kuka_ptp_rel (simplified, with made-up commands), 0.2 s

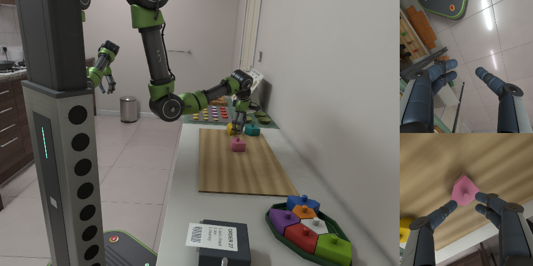R joints 22 5 104 17 -80 150, 507 -365 947, -10 -2 -99, -98 -16 10, 31, tips 0 -25 145, 12 23 146, -12 23 146. L joints 28 -6 128 -34 -107 -122, 348 414 1012, 2 -10 -99, -18 98 -10, 31, tips 0 25 146, 12 -24 146, -12 -24 146. Torso joints 725. Base. Camera -536 -914 1353, 75 56 -35, 61 -79 6

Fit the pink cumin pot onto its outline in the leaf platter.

R: PTP_REL {A1 0.27, A2 -0.32, A3 -2.03, A4 0.56, A5 2.08, A6 -0.81}
R: GRIP(22.8)
R: SET_thumb({thumb_x 0.0, thumb_y 3.9, thumb_z -0.1})
R: SET_index({index_x 0.0, index_y -4.8, index_z -0.7})
R: SET_middle({middle_x 0.0, middle_y -4.6, middle_z -0.5})
L: GRIP(31.2)
